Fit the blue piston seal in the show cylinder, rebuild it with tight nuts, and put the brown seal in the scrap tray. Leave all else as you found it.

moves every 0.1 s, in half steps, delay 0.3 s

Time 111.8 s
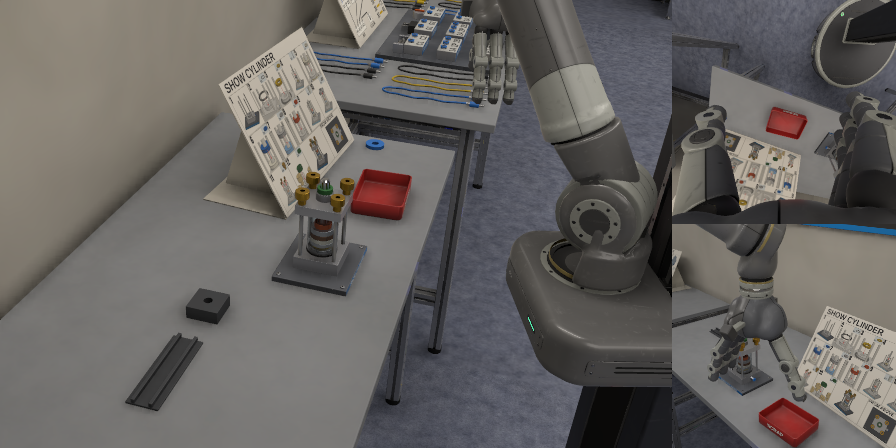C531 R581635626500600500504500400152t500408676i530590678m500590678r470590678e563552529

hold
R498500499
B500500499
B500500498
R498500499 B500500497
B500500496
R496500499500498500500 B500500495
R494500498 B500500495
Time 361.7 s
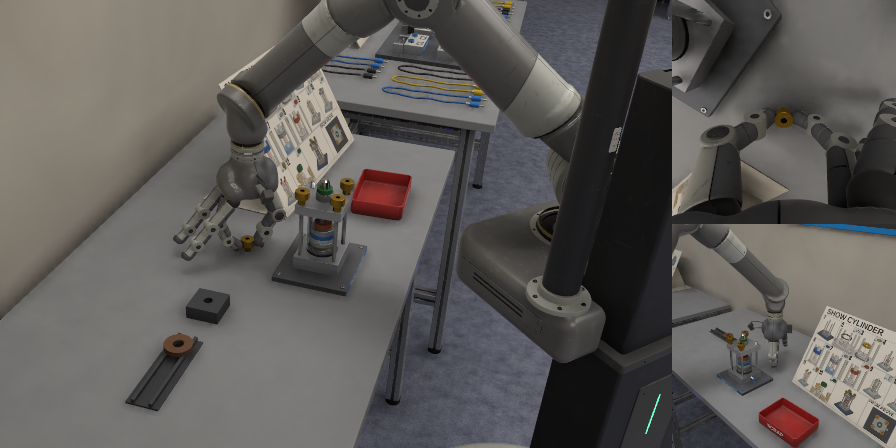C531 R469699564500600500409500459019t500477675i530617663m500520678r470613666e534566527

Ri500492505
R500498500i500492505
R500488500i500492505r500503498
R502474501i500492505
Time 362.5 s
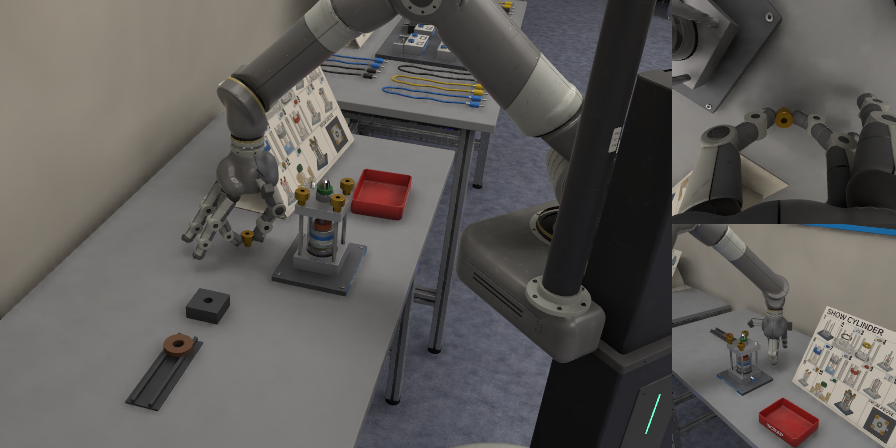C531 R469691564500600500411500454019t500478675i530598675m500520678r470605672e537563526

R525396502501444498500
R534402499500442500500
R551412499501440498500
R568422500501440498500
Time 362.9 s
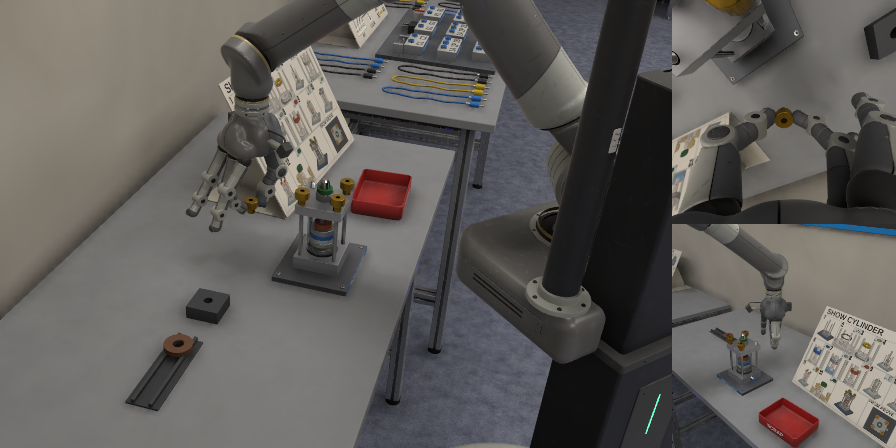C531 R473669564499600500435500424019t500478675i530595676m500520678r470603674e549553527

R585444500499446497500
R591468500499452497500
R577498499499462497500
R553518500499476497500
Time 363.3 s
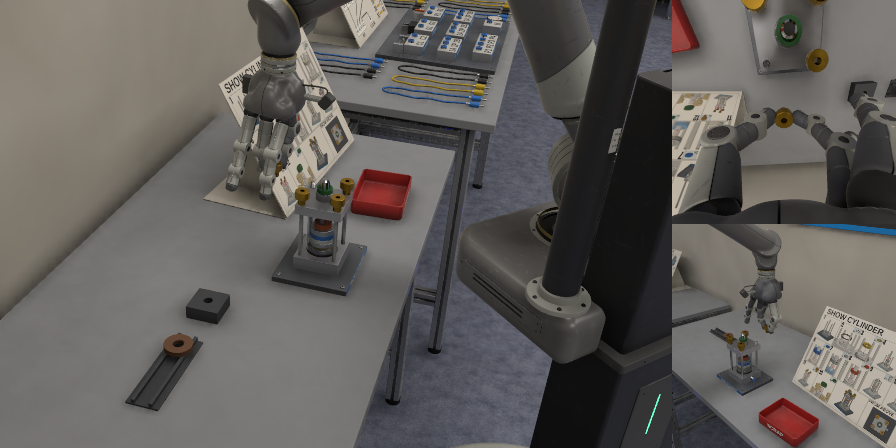C531 R486655564499600500469500405019t500478675i530595676m500520678r470602674e568543527

R525520500501488498500
R508512501501496498500
hold
R500502500
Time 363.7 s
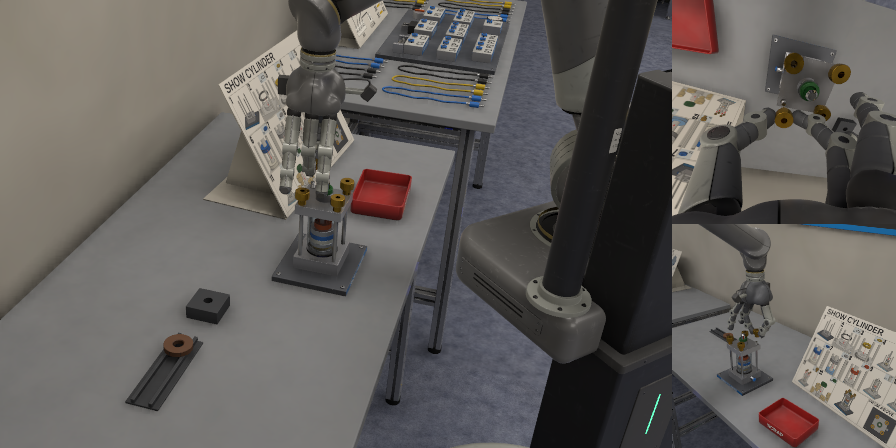C531 R498657564499600500490500401019t500478675i530595676m500520678r470602674e577540527

hold
hold
R500504500
R502508501
R503512499
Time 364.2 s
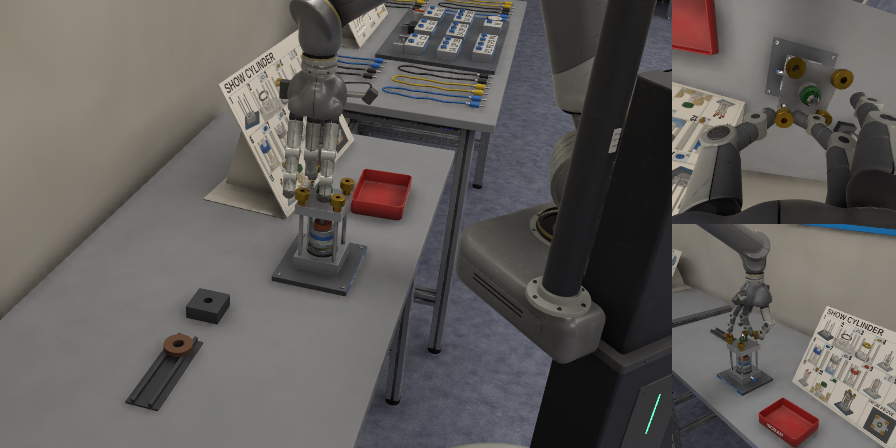C531 R498658564500600500490500401019t500478675i530595676m500520678r470602674e576540527

R501512498
R500512500
R500510500
R502506501
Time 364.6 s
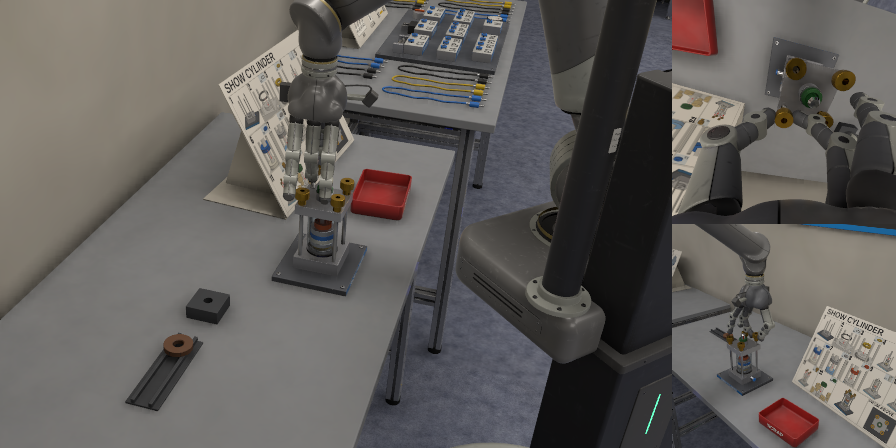C531 R499660564500600500490500401019t500478675i530595676m500520678r470602674e575541527

R502504501500508500500
R500502500500542500500
R500502500500580500500e494500487
R502500501500596500500
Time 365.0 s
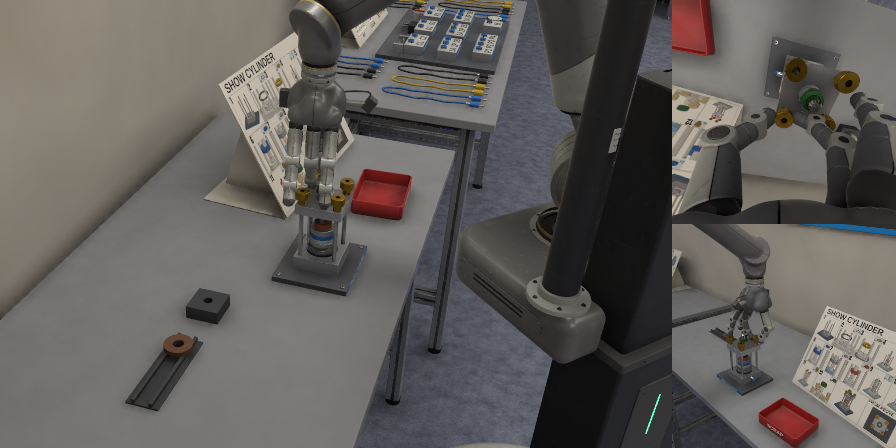C531 R499662564500600500487500401019t500478675i530595676m500520678r470602674e575541527

R502500501500600500500
R502500501500600500500
R502500501500600500500
R500500500500598500500
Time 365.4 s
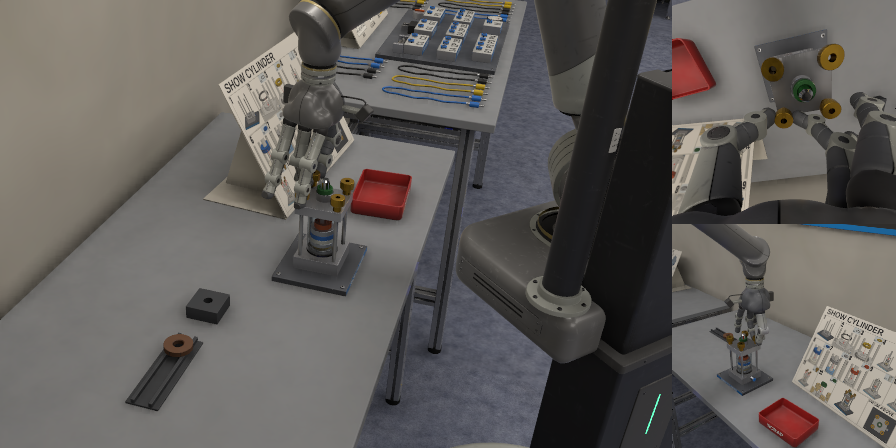C531 R498662564500600500435500424019t500478675i530595676m500520678r470602674e573541525

R500500500500598500500
R502500501500600500500e493502485
R500500500500592500500t500507498m500489497r500505497
R500500500500556500500t500502499m500496499r500502499
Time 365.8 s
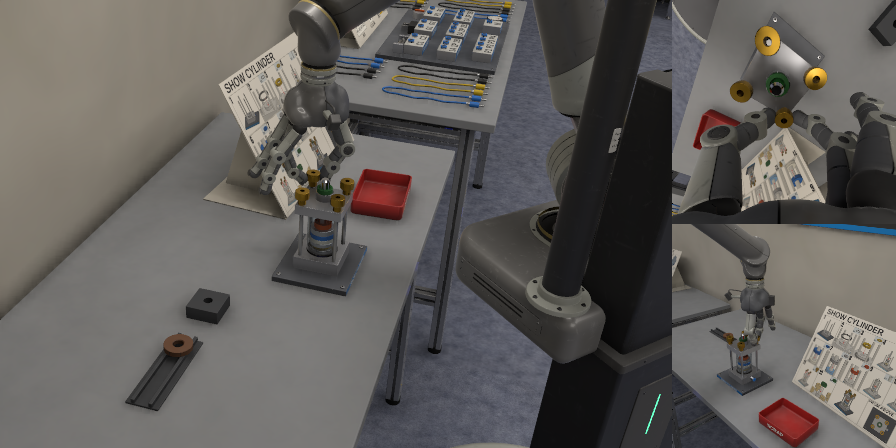C531 R498662564500600500400500491019t500478675i530595676m500520678r470602674e572541523

R502500501500518500500t500499500m500501500r500501500
Rt500498500m500502500r500499500
Rt500497500m500503500
Rt500497500
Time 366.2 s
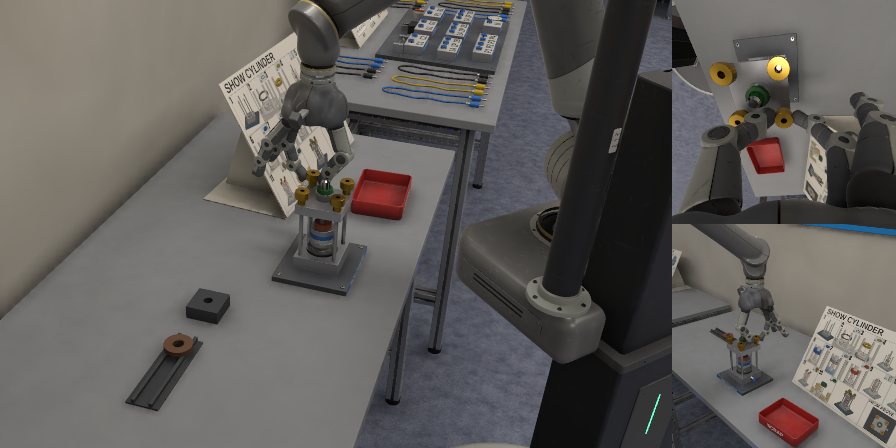C531 R498662564500600500410500544020t500477676i530595676m500521678r470603674e571542521

Ri500505497m500502500r500505497
Rt500498500i500514493r500512493
Ri500520489m500502500r500516490
Ri500517490m500501500r500513490
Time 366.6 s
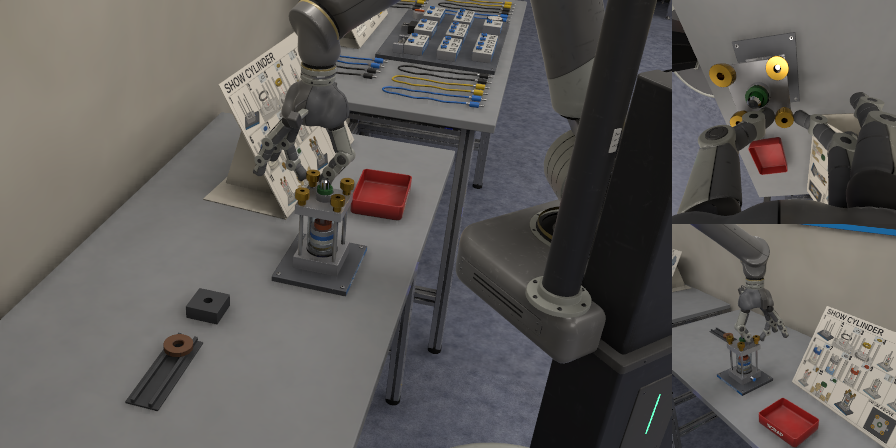C531 R498662564500600500410500544026t500474676i530595676m500524678r470601674e571542521

Rt500499500i500515489r500509493
Ri500511492
Ri500508494
R500500500500494500500r500505495
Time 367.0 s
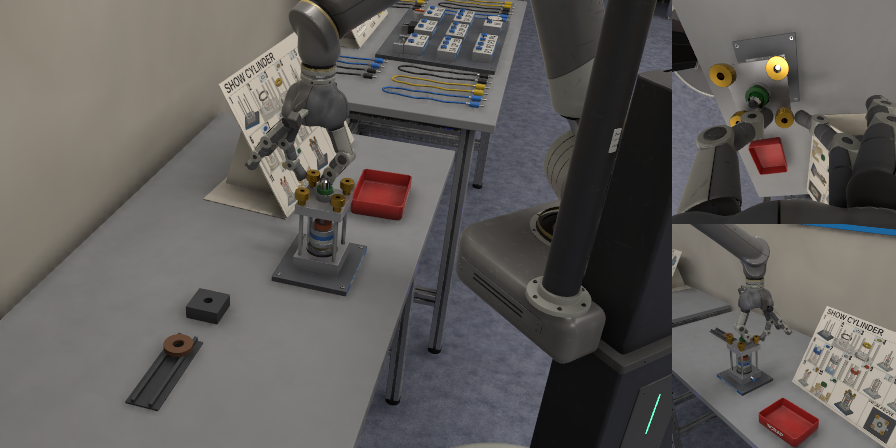C531 R498662564500600500410500543029t500473676i530615665m500525678r470616665e571542521

R500500500500458500500r500505496
R500500500500418500500i500501499r500505496
R502500501500402500500
R500500500500402500500r500503497
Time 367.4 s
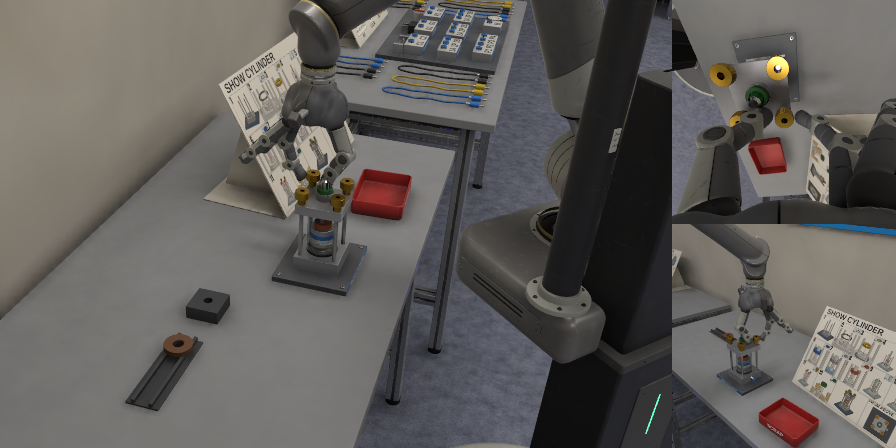C531 R498662564500600500405500530030t500472676i530624658m500525678r470620661e572541522

R493500513500420500500
R482500532500450500500
R466502524500476500500
R448502492e458516494
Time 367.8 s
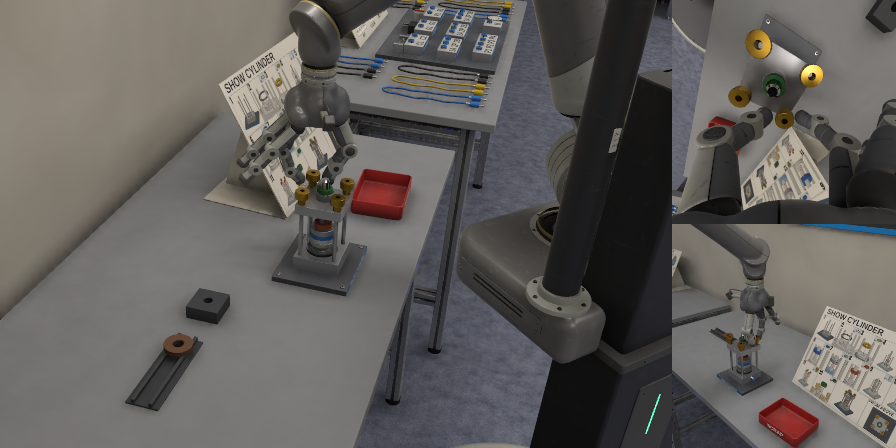C531 R498662565500600500408500461030t500472676i530624657m500525678r470624657e572541525

R460500475
R502500484
R532498488
R539500473
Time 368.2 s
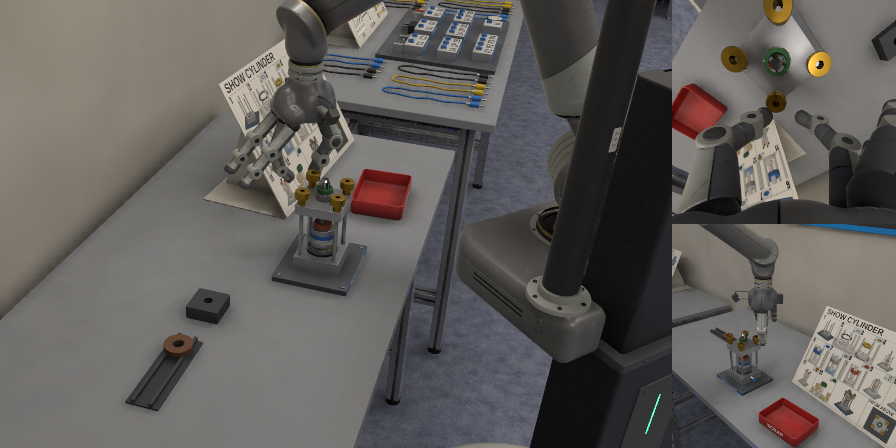C531 R490662566500600500413500451030t500472676i530624657m500525678r470624657e565544525

R532500456
R523500453
R523500476t500508499
R539500509t500508498
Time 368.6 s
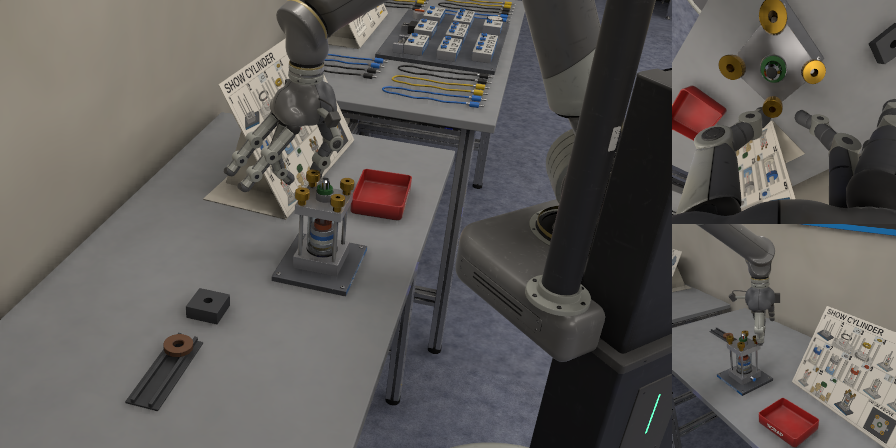C531 R496662562500600501413500451036t500466677i530624657m500525678r470624657e571542524

R538500530t500503499
R516498533
R495500532t500499500
R488502540
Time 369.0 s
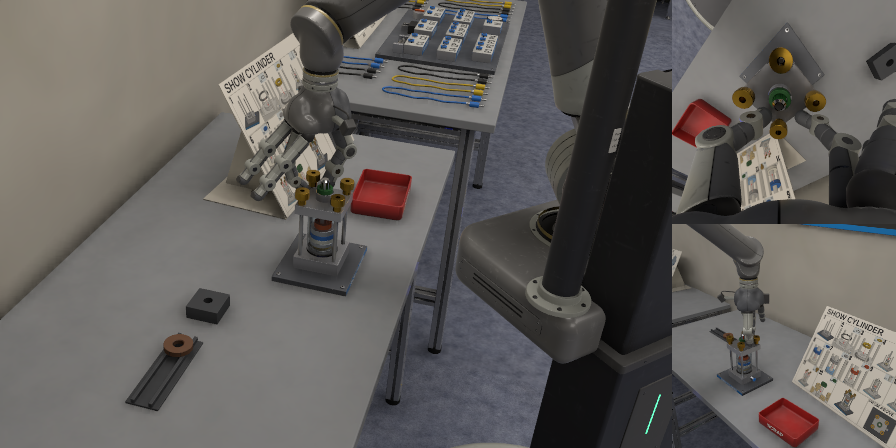C531 R502662561500600501413500451029t500473676i530624657m500525678r470624657e577540524

R495502545m500492498
R509500541m500489497
R485500514m500487497
R424500469m500487497
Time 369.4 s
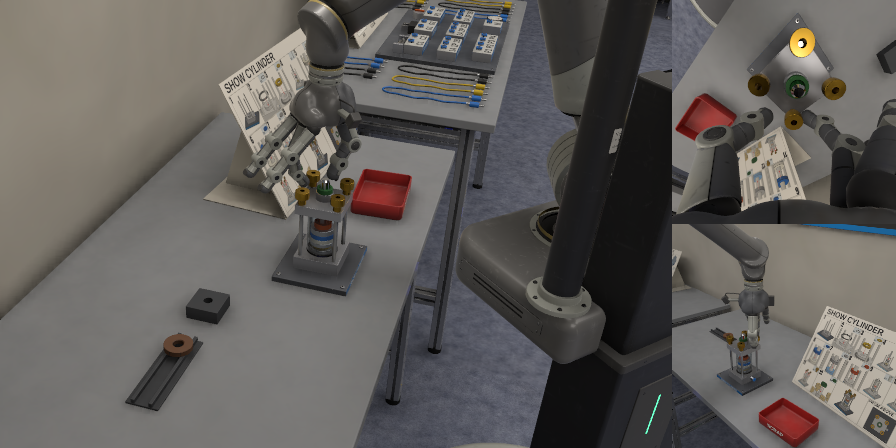C531 R501662569500600500413500451039t500473675i530624657m500534680r470624657e573541526

R417500452m500495499
R476502471m500502501
R529498485m500504501
R541498474
